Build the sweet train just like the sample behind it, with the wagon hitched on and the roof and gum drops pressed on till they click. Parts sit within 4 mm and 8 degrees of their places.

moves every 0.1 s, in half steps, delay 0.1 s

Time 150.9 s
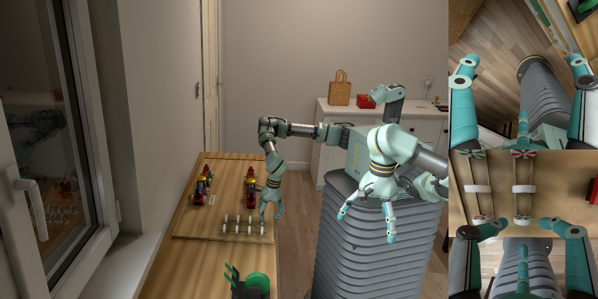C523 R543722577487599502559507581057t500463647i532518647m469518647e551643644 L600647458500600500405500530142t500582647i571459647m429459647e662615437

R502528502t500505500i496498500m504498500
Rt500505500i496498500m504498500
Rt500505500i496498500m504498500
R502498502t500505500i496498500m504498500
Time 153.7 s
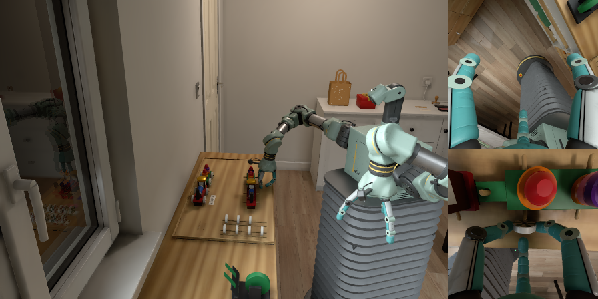C523 R549727659486599501555507583031t500474646i523516646m485509643e602649710 L599647458500600500405500530142t500582647i571459647m429459647e661614437

Rt500503499i499493499m495503502
Rt500502500i499495499m496503502
Rm497502501
R500496498i498497499m497501501
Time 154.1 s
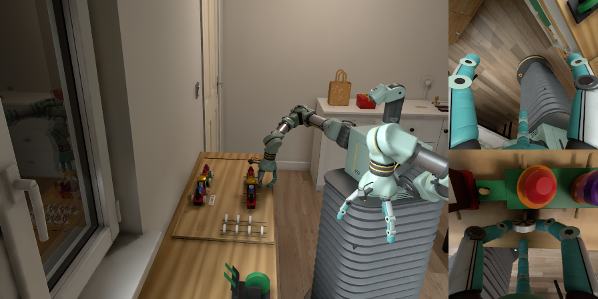C523 R549727659486599501556507583038t500472647i525515647m480512645e602649710 L600647458500600500405500530142t500582647i571459647m429459647e661615437

R500496496m498501500
Rt500502499i498498499
Rm499501500
hold
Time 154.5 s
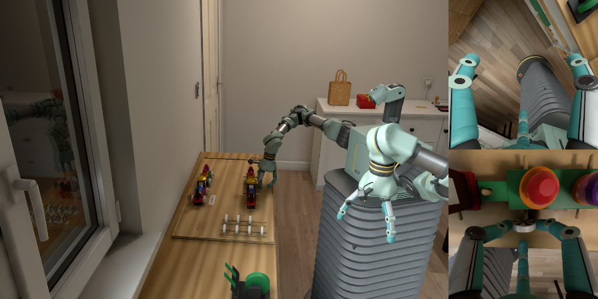C523 R549727658486599501556507583040t500472647i526515647m478513646e601649710 L599647458500600500405500530142t500582647i571459647m429459647e661615437

Rt500504499i494495498m503499500
Rt500508497i490493496m507496497
R502498502t500510497i488492495m509495497
R501496506500498500500t500508497i492492496m505497498
